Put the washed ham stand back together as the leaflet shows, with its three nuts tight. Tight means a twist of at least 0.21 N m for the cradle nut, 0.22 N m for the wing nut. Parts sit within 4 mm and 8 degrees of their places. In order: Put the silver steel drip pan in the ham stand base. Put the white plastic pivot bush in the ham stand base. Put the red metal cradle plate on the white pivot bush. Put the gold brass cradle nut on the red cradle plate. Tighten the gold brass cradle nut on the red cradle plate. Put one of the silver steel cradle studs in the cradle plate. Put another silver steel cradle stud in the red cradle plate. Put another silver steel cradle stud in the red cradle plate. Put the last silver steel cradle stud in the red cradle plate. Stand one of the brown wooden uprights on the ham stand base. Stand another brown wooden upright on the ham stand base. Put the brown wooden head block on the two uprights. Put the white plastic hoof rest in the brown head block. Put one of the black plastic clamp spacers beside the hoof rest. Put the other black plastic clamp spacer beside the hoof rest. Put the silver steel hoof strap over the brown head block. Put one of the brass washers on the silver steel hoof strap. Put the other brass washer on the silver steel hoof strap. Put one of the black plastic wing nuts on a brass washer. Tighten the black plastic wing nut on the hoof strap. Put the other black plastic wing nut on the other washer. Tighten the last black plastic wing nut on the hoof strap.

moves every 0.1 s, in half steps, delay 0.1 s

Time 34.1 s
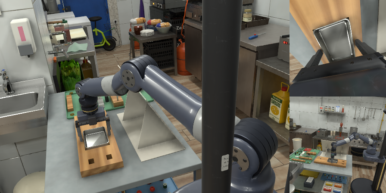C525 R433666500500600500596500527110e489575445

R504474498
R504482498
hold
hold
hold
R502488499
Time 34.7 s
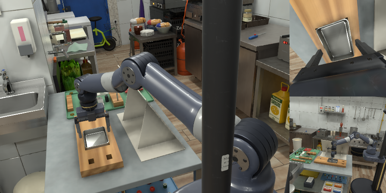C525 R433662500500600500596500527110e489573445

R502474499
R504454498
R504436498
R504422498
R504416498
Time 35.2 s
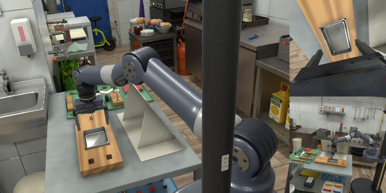C525 R433653500500600500596500527110e491568443

R504420498
R503430497
R501450497
R502468499
R504484498
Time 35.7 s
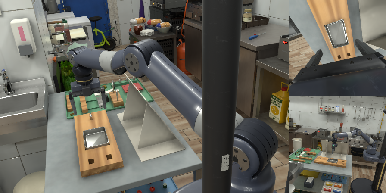C525 R432634500500600500596500527110e493562441

R504492498
hold
hold
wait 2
B500499502
B500496506
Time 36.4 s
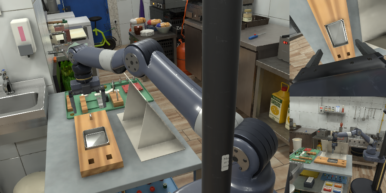C525 R433632500500600500596500527110e493562441

B500492512
R504498498501500502500 B500488520
B499484526
B499479532
B500475539
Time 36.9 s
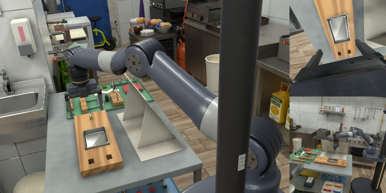C525 R430632493499600500594501533110e494561439

B500472545
B500469551
B500465556
B501462561
B501459566
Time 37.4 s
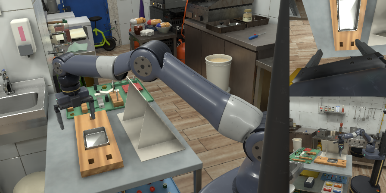C525 R425632472499600500586501551110e498561432

B501457570
B501455572
B501453575
B501451579
B501450580
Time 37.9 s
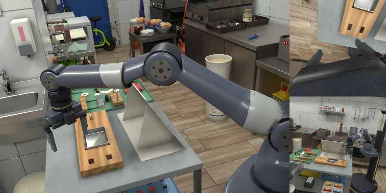C525 R425632442499600500569501573110e507561423

B502449581
B502448584
B502449583
B501449582
B501449582
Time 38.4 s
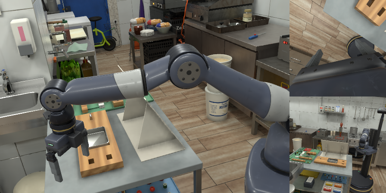C525 R436632408499600499543501590110e519561416

B501450581
B502451579
B502453575
B501453575
B500456570
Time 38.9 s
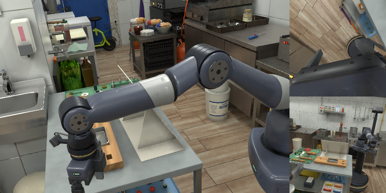C525 R453632383500600499516501599110e532562413

B501460565
B501462561
B500465556
B500468551
B500472546
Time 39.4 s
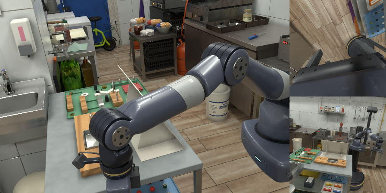C525 R476632365500600499490501599110e543562414

B500475541
B500479533
B500482528
B500487521
B499491514
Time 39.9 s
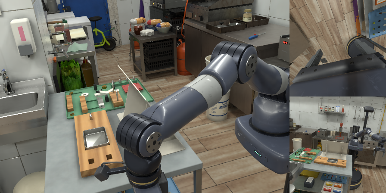C525 R489632357500600499476501597110e549562416

B499496507
hold
hold
hold
hold
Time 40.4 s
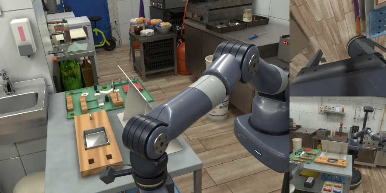C525 R491632356500600499474501597110e551561416

B500498500
B500493500
B501486500
B501478500
B501470500
B501463501
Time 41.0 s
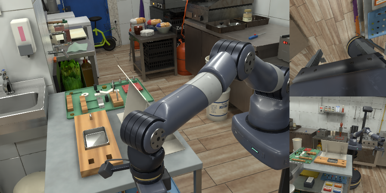C525 R489632362500600499474501597110e549561422

B502457501
B502451500
B502446500
B502441501
B502438501
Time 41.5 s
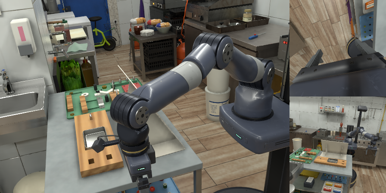C525 R482632386500600499474501597110e541561446

B503434500
B503432500
B503429501
B502430501
B502431501
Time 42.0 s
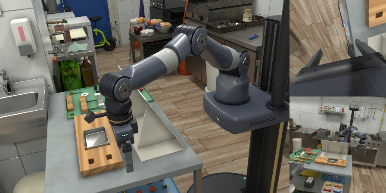C525 R471632421500600499474501597110e530561481

B503433500
B503433500
B503435501
B502440501
B502445500
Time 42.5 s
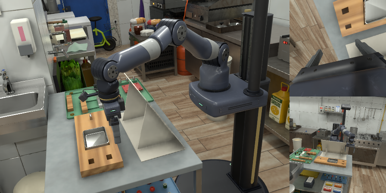C525 R460632456500600499474501596110e519561516

B502449500
B502455501
B501462501
B501469500
B501475500
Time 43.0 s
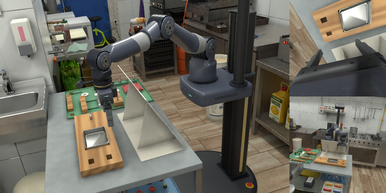C525 R452632481500600499474501596110e511561541

B501483500
B500490500
hold
hold
hold
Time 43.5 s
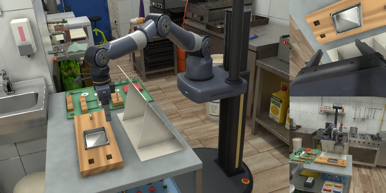C525 R449632489500600499474501596110e509561549

hold
hold
R497498517500502500500
R491500533500506500460
R482502557500512500460
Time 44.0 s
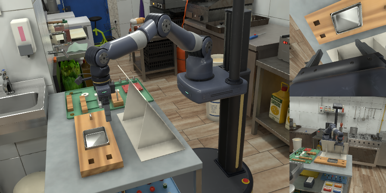C525 R449632489500600499474501597110e509561550

R474504578500516500460
R465506597500520500466
R462508610500522500500
R459510617500524500500
R459512617500524500500
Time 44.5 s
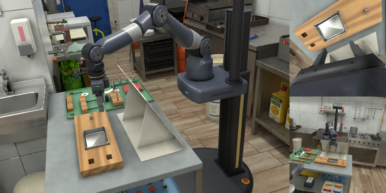C525 R442634508500600499488501599076e506551561

R459516617500524500500
R459518617500522500500
R459520617501524502500
R460522615503524501500
R460524615502522499500
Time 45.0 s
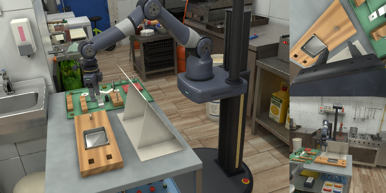C525 R429640544500600499513501599065e501547577

R459526617500524500500
R458526616501524502500
R460528615501524502500
R461528612500522500500
R460528615500524500500
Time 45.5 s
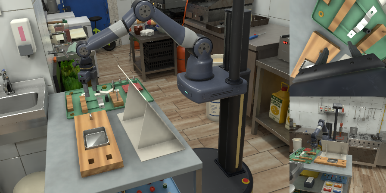C525 R418647575500600499535501594065e493551591

R459530613501524502500
R461530612503522501500
R461528612502522499500
R461528612500524500500
R465530602501522502500
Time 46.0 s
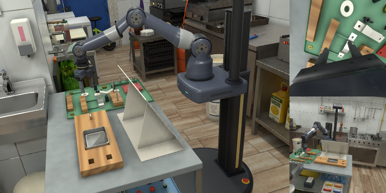C525 R406656606500600500555500584065e484562606

R470530588501518502500
R476532572501514502500
R479532556501512502500
R485528540500508500500
R491524528500506500500
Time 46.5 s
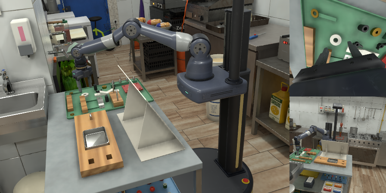C525 R399664628500600500567500574065e478578618

R497518517
R498512510
hold
hold
hold
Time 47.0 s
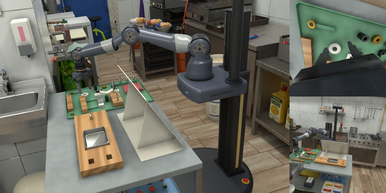C525 R396669633500600500570500572065e476585620

hold
hold
R503500497
hold
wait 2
R502498499500500500496
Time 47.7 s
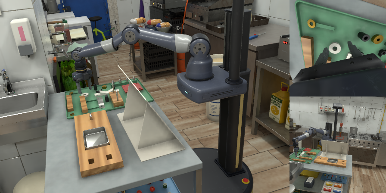C525 R396669633500600500570500572065e477585620

R500500496
R501502493500500500496
R500502491501500502496
R500502491501500502496
R502504490
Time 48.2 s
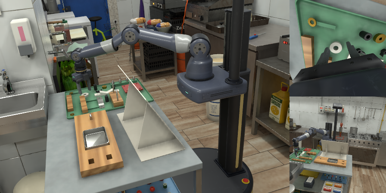C525 R396670631499600500570501572054e476585619

R502504490
R500502489
R500504491
R501506493
R503506497
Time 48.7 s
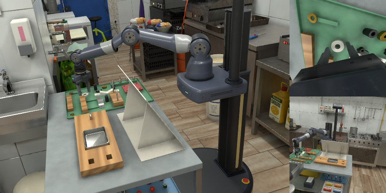C525 R396672629499600500570500572054e476585618

R502506499
R500508500
R500508500
R503508501
R503508501
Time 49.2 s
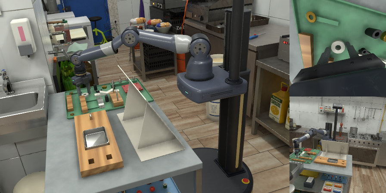C525 R396674628499600500570500572054e476587617

hold
hold
R502496499502498499496
hold
R502498499500500500500
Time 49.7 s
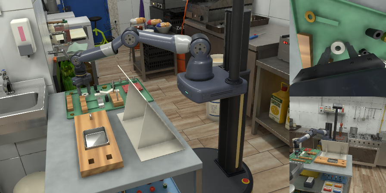C525 R396675628500600501569500572050e475588617

R503498501498500501496
hold
R503498501500500500496
hold
R502498499500500500496
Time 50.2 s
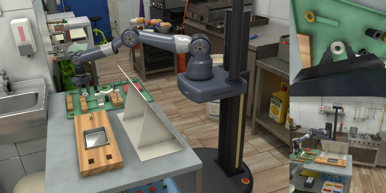C525 R396675628500600500569500572044e476588617

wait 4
R500492500
R502484499
R506470493
R508458483500498500500
R514450463500494500500
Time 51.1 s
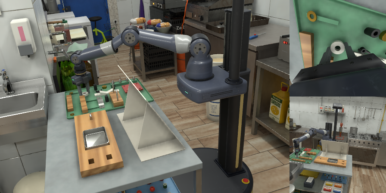C525 R396672628500600500569500572044e476585617

R519448441500490500500
R526452418500486500500
R532462402500482500500
R535472392500482500500
R536478385500480500500
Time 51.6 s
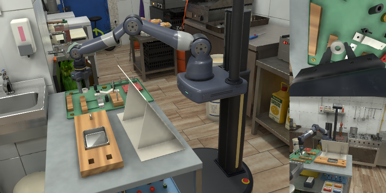C525 R401660610499600501561500580044e481569607

R536482385499480498500
R538484384499480498500
R538488384500480500500
R537488387500480500500
R536490389499480498500
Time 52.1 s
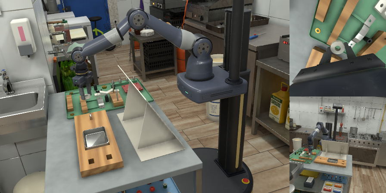C525 R410655580499600501546500589044e487560591

R535494392499482498500
R530500405500484500500
R525506420498486501500
R520510438498490501500
R513510457500492500500
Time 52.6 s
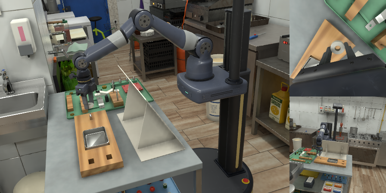C525 R419655550500600501529499596044e491560577

R508508474
R507508486498498501500
R504504494498498501500
R503498501
hold
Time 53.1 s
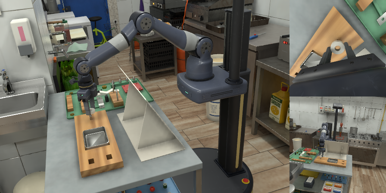C525 R421657542499600501525500597044e492561573

hold
hold
hold
hold
R502498504
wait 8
R499500503
R497502503
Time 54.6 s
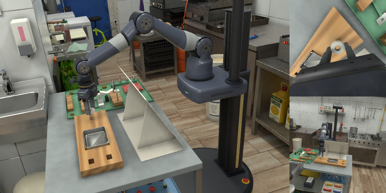C525 R421657543500600501525500597044e492561573

R497504503
R495504504497500499500
R495506504
R499508503
R501510502
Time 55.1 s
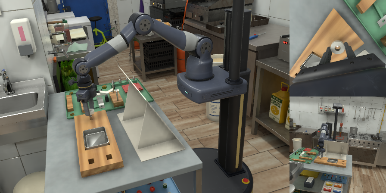C525 R420659543500600500525500597044e490563574

R501510502
R501508502
R501508502
R503510501
R503510501
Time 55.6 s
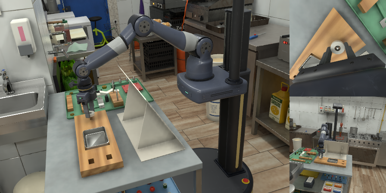C525 R420662543500600500525500597044e490565573

R501508502
R501510502
R501510502
R502510504
R502510504
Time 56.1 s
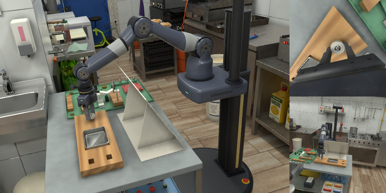C525 R420665543500600499525500597044e489566573

R501508502
R499508503
R499508503
R499510503
R501498502
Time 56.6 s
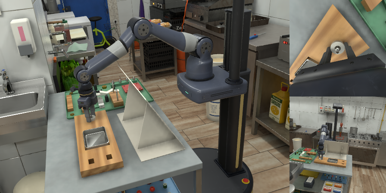C525 R420667543500600499525500597044e488568573

hold
hold
hold
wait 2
R502498504500500500514
R502498504500500500511
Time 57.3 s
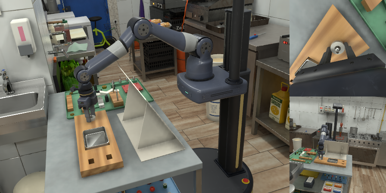C525 R420668543500600499525500597044e488568573

hold
R501498502
hold
R501492502
R501482502
R501468502
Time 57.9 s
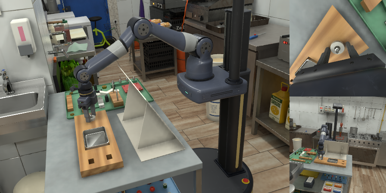C525 R420667543500600500525500597055e488567573

R503458501
R503460501
R503470501
R501482502
hold
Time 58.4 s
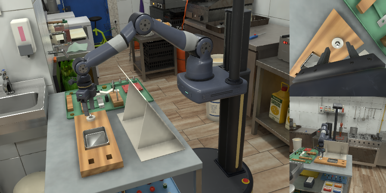C525 R420658543500600499525500597055e491563574

hold
hold
R508490512
R513478525501498497540
R521458541500494496540
R528446557500490496540
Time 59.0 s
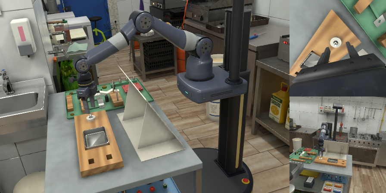C525 R421655545501600500524500597056e492560575

R538436575501488493540
R544434588502486490536
R549440599501484488500
R553458603501484488500
R554480609501482487500
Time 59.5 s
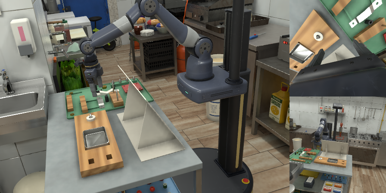C525 R431639566508600501512498599101e500543587

R555500611499482487500
R554518609499482487500
R554532609501484488500
R552544606501484488500
R552552604499484487500
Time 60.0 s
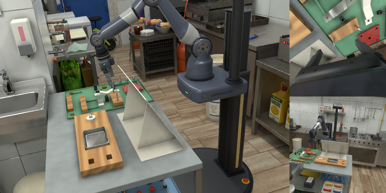C525 R445640593518598502497499600110e506536601

R550556600499484487500
R547558599498484490500
R544556592499486492500
R542554584499488492500
R537550573499488492500
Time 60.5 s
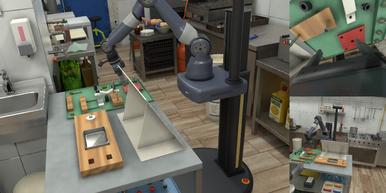C525 R459656623528596503481503598110e502539614

R530540561499490494500
R523530547500492496500
R518524534500494496500
R512514521
R508508514
